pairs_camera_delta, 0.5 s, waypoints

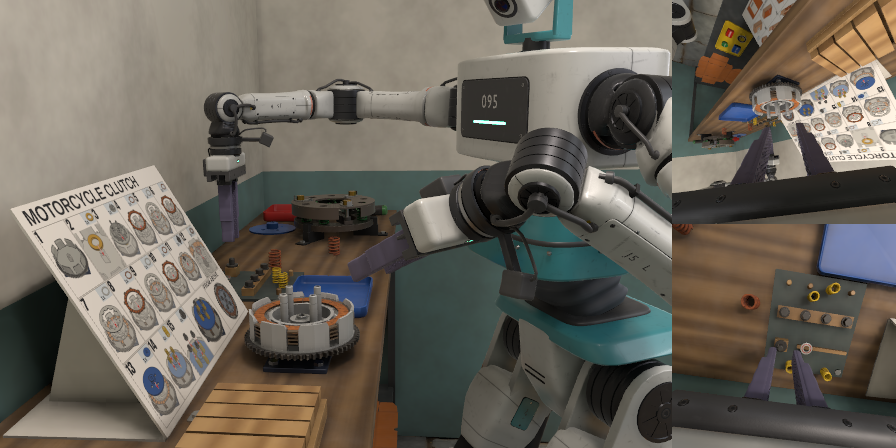R -219 21 1315, 2 98 20, -11 20 -97, 26. L 47 49 750, -53 36 77, -78 14 -61, 40. Base. Camera 1196, -2 -98 -20

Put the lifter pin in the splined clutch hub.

R: position x=-1 y=+51 z=+17 rotation rx=+0.3 ry=+0.0 rz=+0.3 | L: position x=+0 y=+0 z=+0 | base forward=+0 left=+0 turn_left=+0.0
